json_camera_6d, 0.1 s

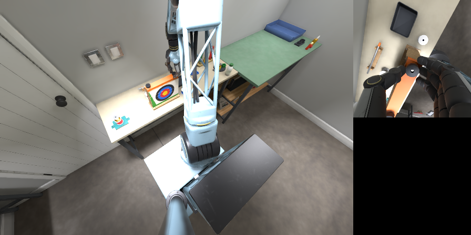R -19 -344 892, 0 49 87, 81 51 -29, 31, tips 0 -28 176, 30 21 177, 0 27 178, -30 22 177. Base. Camera 864, 0 -50 -87
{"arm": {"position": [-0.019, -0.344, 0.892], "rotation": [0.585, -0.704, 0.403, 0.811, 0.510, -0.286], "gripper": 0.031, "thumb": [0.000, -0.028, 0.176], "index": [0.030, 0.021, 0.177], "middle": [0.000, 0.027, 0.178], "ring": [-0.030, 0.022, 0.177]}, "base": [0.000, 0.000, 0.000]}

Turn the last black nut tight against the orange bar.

{"arm": {"position": [-0.018, -0.345, 0.892], "rotation": [0.807, -0.513, 0.294, 0.591, 0.703, -0.396], "gripper": 0.030, "thumb": [0.000, -0.028, 0.175], "index": [0.030, 0.020, 0.177], "middle": [0.000, 0.028, 0.178], "ring": [-0.030, 0.021, 0.177]}, "base": [0.000, 0.000, 0.000]}
